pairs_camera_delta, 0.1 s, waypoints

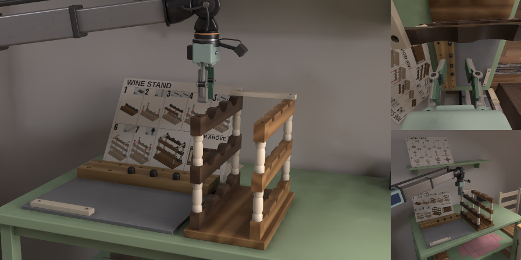R 28 -89 1451, 0 97 25, -35 23 -91, 38. Camera 1336, 1 -97 -23

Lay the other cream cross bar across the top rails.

position x=-84 y=+39 z=-13 rotation rx=+0.1 ry=-0.4 rz=+0.1
